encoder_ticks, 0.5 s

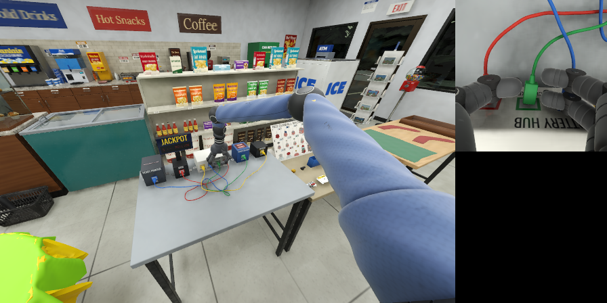R joints 100 23 -116 74 -70 16 43, 927 -162 49, -1 4 -100, -14 99 4, 22, tips 0 -22 158, 15 21 160, -15 23 160. Torso joints 701. Base. Head -14 33. Camera 144 -26 686, 81 -20 -55, -24 -97 0
3185,2311,730,2887,1253,2232,2540,22,0,-22,158,15,21,160,-15,23,160,701,0,0,2048,1889,2426

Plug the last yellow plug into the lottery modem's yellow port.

3184,2312,729,2887,1254,2233,2538,13,0,-17,159,15,17,160,-15,18,160,700,0,0,2048,1889,2426
